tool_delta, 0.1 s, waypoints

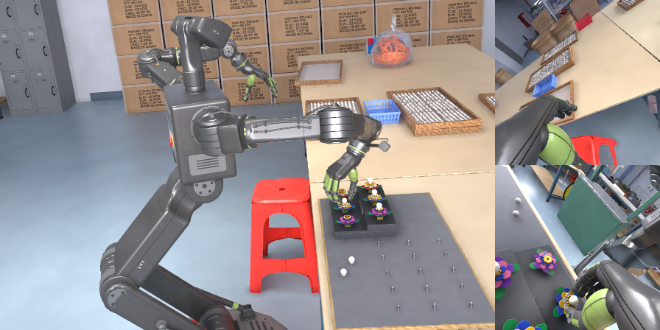R 224 742 1624, 0 100 -1, -90 0 -43, 24, tips 15 27 124, 21 67 125, 4 67 125, -13 67 121, -28 69 109. L 1 561 2231, 0 100 0, -98 0 -21, 96, tips 15 12 123, 21 -106 124, 4 -106 125, -13 -107 122, -28 -104 102. Base. Camera 815, -3 35 94, 100 9 0

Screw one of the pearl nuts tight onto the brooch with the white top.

R500500500500500501498t500503500i500498500m500497500r500497500l500498500 L500500500500500500500 B500500500
